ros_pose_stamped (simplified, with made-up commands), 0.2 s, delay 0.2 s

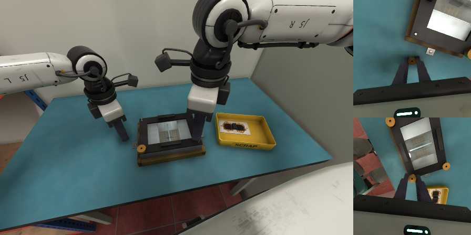R 336 -165 103, 0 -1 -100, 79 -62 0, 23. L 477 50 14, 0 0 -100, -96 -26 0, 24. Base. Camera 145 -28 405, 64 -24 -73, -36 -93 0
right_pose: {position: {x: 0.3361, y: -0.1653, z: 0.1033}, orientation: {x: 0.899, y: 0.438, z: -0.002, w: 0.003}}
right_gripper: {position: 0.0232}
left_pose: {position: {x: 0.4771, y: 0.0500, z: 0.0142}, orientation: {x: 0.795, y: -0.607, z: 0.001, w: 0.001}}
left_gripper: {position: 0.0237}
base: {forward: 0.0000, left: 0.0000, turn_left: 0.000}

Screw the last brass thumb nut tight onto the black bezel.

right_pose: {position: {x: 0.3359, y: -0.1655, z: 0.1022}, orientation: {x: 0.899, y: 0.438, z: -0.002, w: 0.002}}
right_gripper: {position: 0.0136}
left_pose: {position: {x: 0.4769, y: 0.0498, z: 0.0161}, orientation: {x: 0.794, y: -0.607, z: 0.001, w: 0.000}}
left_gripper: {position: 0.0143}
